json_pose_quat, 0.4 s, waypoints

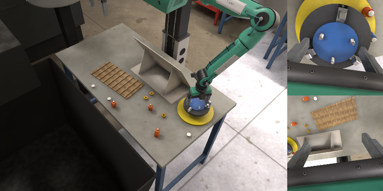R 502 5 1400, 0 0 -100, 0 -100 0, 110. L 252 548 949, 0 0 -100, -88 48 0, 106. Base. Camera 1043 1001 2023, -42 -50 -76, -76 65 -1
{"right": {"position": [0.502, 0.005, 1.400], "rotation": [0.001, 1.000, 0.000, -0.001], "gripper": 0.110}, "left": {"position": [0.252, 0.548, 0.949], "rotation": [0.003, 0.509, -0.861, 0.001], "gripper": 0.106}, "base": [0.000, 0.000, 0.000]}

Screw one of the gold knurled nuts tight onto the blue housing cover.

{"right": {"position": [0.501, 0.005, 1.400]}, "left": {"position": [0.285, 0.542, 1.013], "rotation": [0.003, 0.498, -0.867, 0.001], "gripper": 0.043}}
